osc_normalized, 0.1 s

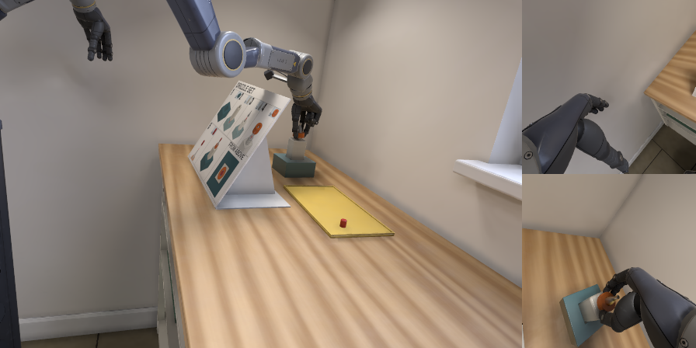R 674 -340 971, 0 1 -100, 99 -11 0, 29, tips 14 24 124, 24 69 126, 6 69 125, -10 42 56, -22 42 51. L 386 199 1131, 0 -1 -100, -91 -42 0, 96, tips 15 12 123, 21 -106 124, 4 -106 125, -13 -107 122, -28 -104 102. Base. Camera -421 -699 1184, 88 38 -30, 43 -90 12

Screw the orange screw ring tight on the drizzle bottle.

[0.005, 0.005, -0.002, 0.003, 0.000, -0.253, 0.71, 0.000, 0.000, 0.000, 0.000, 0.000, 0.000, 0.000, 0.000, 0.000, 0.000, 0.000, 0.000, 0.000, 0.000, 0.000, 0.000, 0.000, 0.000, 0.000, 0.000, 0.000, -1.00, 0.000, 0.000, 0.000, 0.000, 0.000, 0.000, 0.000, 0.000, 0.000, 0.000, 0.000, 0.000, 0.000, 0.000, 0.000, 0.000, 0.000, 0.000]
